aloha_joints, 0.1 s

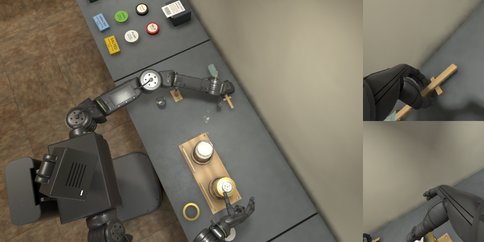R joints 30 55 -7 123 55 -63 92, 549 -239 1079, 44 78 -45, 87 -50 -2, 81, tips 12 -11 103, 20 89 104, 5 89 105, -9 34 60, -18 31 58. L joints 87 23 -111 45 74 -44 43, 733 243 826, -1 7 -100, -99 -12 0, 32, tips 12 -17 105, 20 -61 105, 5 -61 105, -8 -34 55, -18 -33 50. Torso joints 654. Base. Camera 354 -159 2009, 9 27 -96, 95 -31 0
[1.511, 0.399, -1.931, 0.792, 1.299, -0.761, 0.748, 0.40, 0.012, -0.017, 0.105, 0.020, -0.061, 0.105, 0.005, -0.061, 0.105, -0.008, -0.034, 0.055, -0.018, -0.033, 0.050, 0.530, 0.963, -0.119, 2.152, 0.967, -1.092, 1.598, 1.00, 0.012, -0.011, 0.103, 0.020, 0.089, 0.104, 0.005, 0.089, 0.105, -0.009, 0.034, 0.060, -0.018, 0.031, 0.058, 0.654, 0.000, 0.000, 0.000]

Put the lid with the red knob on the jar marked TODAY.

[1.511, 0.399, -1.931, 0.792, 1.299, -0.760, 0.748, 0.40, 0.013, -0.017, 0.105, 0.019, -0.060, 0.105, 0.005, -0.061, 0.105, -0.008, -0.034, 0.054, -0.018, -0.033, 0.050, 0.530, 0.963, -0.119, 2.152, 0.967, -1.092, 1.598, 1.00, 0.012, -0.011, 0.103, 0.020, 0.088, 0.104, 0.005, 0.089, 0.105, -0.009, 0.033, 0.057, -0.018, 0.032, 0.053, 0.654, 0.000, 0.000, 0.000]
